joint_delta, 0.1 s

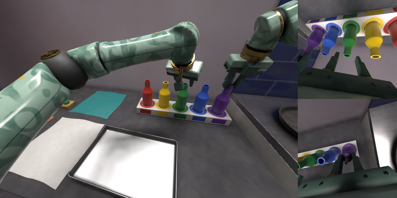R joints 132 34 -100 70 -115 108 1, 665 -244 1048, 27 0 -96, 0 -100 0, 27. L joints 123 9 -85 81 99 -90 81, 643 -55 1054, 60 -24 -76, 37 93 0, 50. Torso joints 185. Base. Camera 224 18 1234, 81 16 -56, 20 -98 0

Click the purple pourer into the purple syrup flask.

R499498499496503503496473 L501499501499501499499500 B500500500
